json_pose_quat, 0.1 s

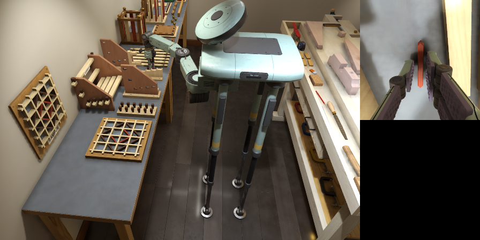R 618 -577 30, 0 0 -100, -19 -98 0, 17. Base. Camera 189 1202 1133, 8 -73 -68, -99 -11 -1
{"arm": {"position": [0.618, -0.577, 0.030], "rotation": [0.001, 0.995, -0.095, -0.001], "gripper": 0.017}, "base": [0.000, 0.000, 0.000]}

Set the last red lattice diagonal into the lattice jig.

{"arm": {"position": [0.618, -0.577, 0.031], "rotation": [0.000, 0.995, -0.095, 0.003], "gripper": 0.000}}
